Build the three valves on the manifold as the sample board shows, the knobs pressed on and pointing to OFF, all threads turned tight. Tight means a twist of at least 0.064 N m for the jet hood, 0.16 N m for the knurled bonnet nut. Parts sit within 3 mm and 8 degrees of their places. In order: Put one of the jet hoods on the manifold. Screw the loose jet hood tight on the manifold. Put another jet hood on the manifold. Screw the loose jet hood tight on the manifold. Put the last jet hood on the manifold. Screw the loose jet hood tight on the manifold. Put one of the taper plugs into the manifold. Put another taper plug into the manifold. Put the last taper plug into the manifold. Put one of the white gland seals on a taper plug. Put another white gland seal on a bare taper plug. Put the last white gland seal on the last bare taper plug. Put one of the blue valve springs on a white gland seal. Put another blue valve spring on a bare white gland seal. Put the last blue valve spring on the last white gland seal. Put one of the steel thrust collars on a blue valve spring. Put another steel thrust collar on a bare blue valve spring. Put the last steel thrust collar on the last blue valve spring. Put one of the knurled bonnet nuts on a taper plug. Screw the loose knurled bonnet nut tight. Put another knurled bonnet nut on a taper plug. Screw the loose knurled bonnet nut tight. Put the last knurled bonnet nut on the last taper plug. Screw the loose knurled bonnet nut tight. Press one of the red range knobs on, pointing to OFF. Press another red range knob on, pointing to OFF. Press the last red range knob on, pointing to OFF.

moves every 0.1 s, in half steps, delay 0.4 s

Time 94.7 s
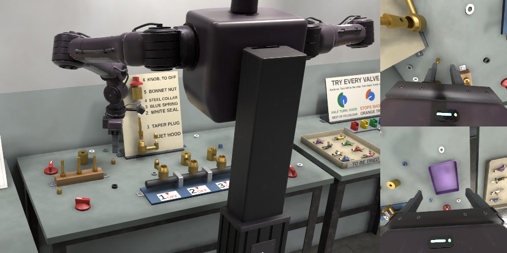C523 R591682712500600500594500534110e647588671 L448707668500600499511499401033e425601607

hold
L500508497500486500500
L499518499500472500500
L500526497500468500500
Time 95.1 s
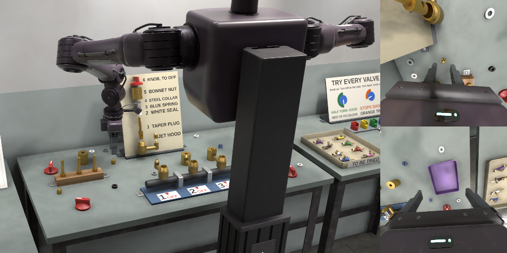C523 R591682712500600500594500534110e647588671 L446709671500600500527500404033e426603609

L500528497501466501500
L500528497501466501500
L499526499501468499500
L497522497500468500500e511514509
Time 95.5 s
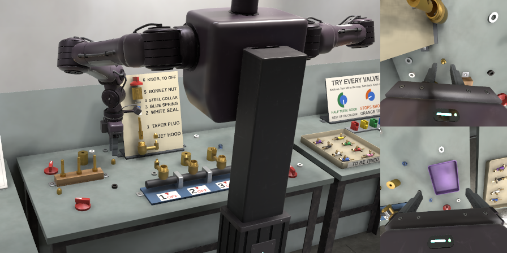C523 R591682712500600500594500534110e647588671 L446711671500600500536500407033e427605609

L500518497500466500500
L500512497500466500500
L500508497500470500500
L500502497501482499500
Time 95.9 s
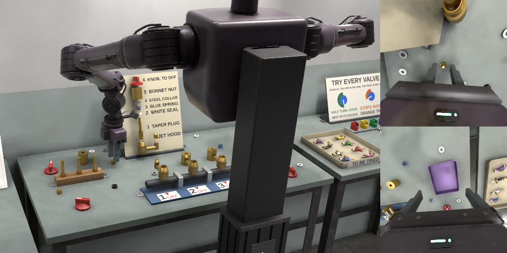C523 R591682712500600500594500534110e647588671 L446718671500600500559500419033e428610609

L500500497
hold
L499498499500500500479
hold
